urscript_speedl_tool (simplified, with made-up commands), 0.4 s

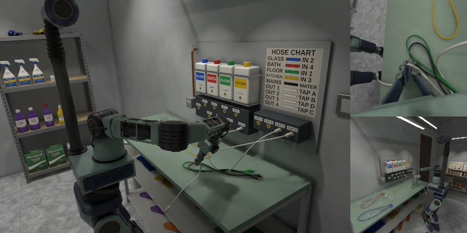R 78 621 1100, -35 86 37, 72 0 69, 4. Base. Camera 700, -2 32 95, 100 6 0

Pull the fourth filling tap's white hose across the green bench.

speedl(in_tool([-0.015, -0.039, -0.074, -0.29, -0.06, 0.51]), a=5)
rq_move(254)
set_base([0.000, 0.000, 0.000])
